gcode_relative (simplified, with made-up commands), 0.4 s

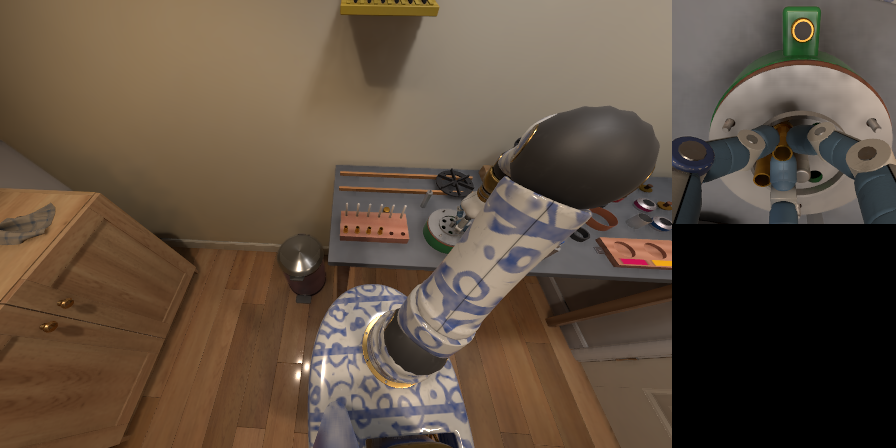R 376 -268 84, 2 -1 -100, 41 91 0, 7, tips 0 -12 146, 10 5 146, -11 6 146. Base. Camera 11 147 672, 56 -3 -83, -5 -100 0

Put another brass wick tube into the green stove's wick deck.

G91 G1 X0.0 Y0.0 Z0.0 A0.0 B0.0 C0.0 S17.5
M100 (thumb) 0.0 -11.8 4.0
M100 (index) 14.0 7.6 5.4
M100 (middle) -16.6 9.8 7.1
